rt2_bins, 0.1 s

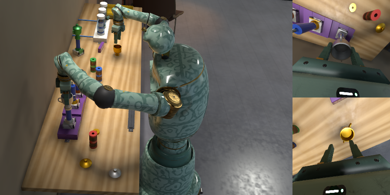R 380 -600 136, 0 0 -100, -31 -95 0, 50. L 579 137 215, 0 1 -100, -14 99 1, 56. Base. Camera 289 1364 1259, -6 -77 -63, -100 0 9

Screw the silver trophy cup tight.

0 128 128 128 128 128 128 140 128 127 128 129 128 84 149 128 128 128
